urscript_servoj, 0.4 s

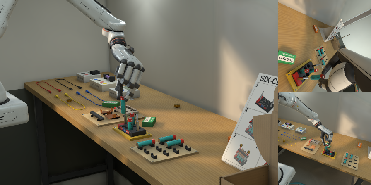R joints 11 24 108 -74 77 65, 503 -261 144, -43 -13 -89, 23 -97 3, 4, tips 22 48 176, 22 84 178, 10 62 96, -14 59 85, -31 58 77. Torso joints 510. Camera -331 -1728 567, 51 83 -24, 85 -53 -3
servoj([0.1999, 0.4185, 1.8809, -1.2866, 1.3427, 1.1347])
rq_move(248)
set_thumb([0.022, 0.048, 0.176])
set_index([0.022, 0.084, 0.178])
set_middle([0.010, 0.062, 0.096])
set_ring([-0.014, 0.059, 0.085])
set_little([-0.031, 0.058, 0.077])
set_torso([0.510])

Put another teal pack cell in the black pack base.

servoj([0.2065, 0.4442, 1.9013, -1.2881, 1.2857, 1.2047])
rq_move(255)
set_thumb([0.022, 0.051, 0.175])
set_index([0.022, 0.081, 0.177])
set_middle([0.009, 0.062, 0.096])
set_little([-0.030, 0.058, 0.077])
